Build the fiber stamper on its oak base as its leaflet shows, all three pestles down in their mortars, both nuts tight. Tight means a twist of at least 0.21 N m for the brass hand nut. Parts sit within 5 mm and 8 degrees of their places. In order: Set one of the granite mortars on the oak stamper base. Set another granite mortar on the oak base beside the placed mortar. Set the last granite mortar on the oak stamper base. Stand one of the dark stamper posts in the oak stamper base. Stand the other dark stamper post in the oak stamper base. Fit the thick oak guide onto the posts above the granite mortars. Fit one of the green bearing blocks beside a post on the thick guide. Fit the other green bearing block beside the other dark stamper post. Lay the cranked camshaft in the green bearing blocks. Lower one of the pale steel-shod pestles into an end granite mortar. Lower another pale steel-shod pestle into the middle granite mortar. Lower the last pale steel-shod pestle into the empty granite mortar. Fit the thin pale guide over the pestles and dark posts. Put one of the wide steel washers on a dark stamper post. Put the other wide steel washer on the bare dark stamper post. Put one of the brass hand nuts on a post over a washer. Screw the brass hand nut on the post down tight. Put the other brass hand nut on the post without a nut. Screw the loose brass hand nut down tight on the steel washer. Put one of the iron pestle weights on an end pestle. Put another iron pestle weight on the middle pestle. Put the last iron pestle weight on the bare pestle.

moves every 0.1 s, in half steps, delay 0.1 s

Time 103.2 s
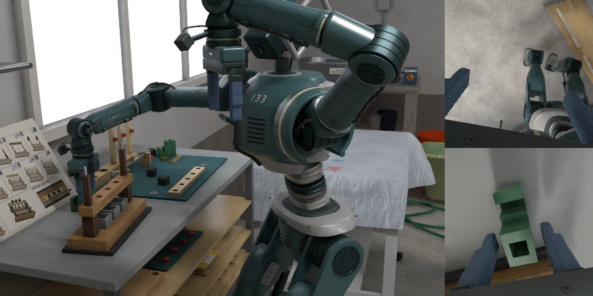C515 R391643632500600500526500597046e445574683 L500554500500600500464500593110e567524477

hold
hold
hold
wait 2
R496472495500494500500
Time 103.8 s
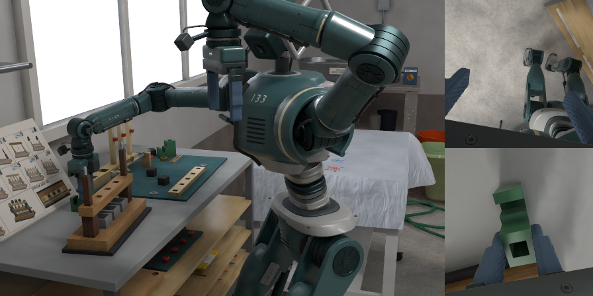C515 R391643632500600500526500597029e445574683 L500554500500600500464500593110e567524477

R490442485498486499500
R473428462499464502500
R462434442500442500500
R453438428500430500500
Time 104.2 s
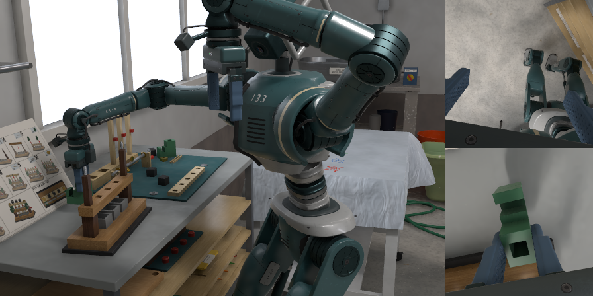C515 R388633628500600500513500599029e443571680 L500553500500600500464500593110e567524477

R454444426500424500500
R461448427499422502500
R469448429499422502500
R477448432499422502500
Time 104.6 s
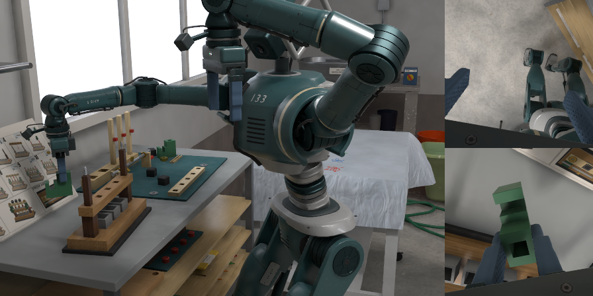C515 R378620611501600500452501588029e436566657 L500554500500600500464500593110e567524477

R484446434499422502500
R491448438502422501500
R499448440502424501500
R507448442500422500500
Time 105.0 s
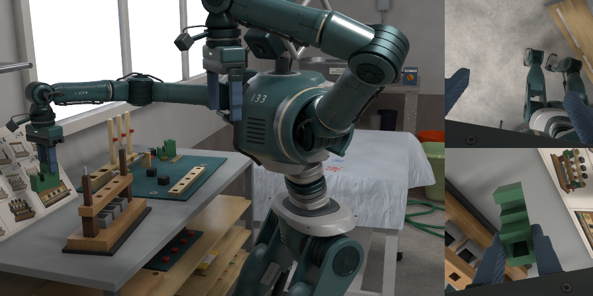C515 R375608597501600500412500547029e435561640 L500554500500600500464500593110e567524477

R515448444499422502500
R525448448499422502500
R532446451500422500500
R539448451500422500500
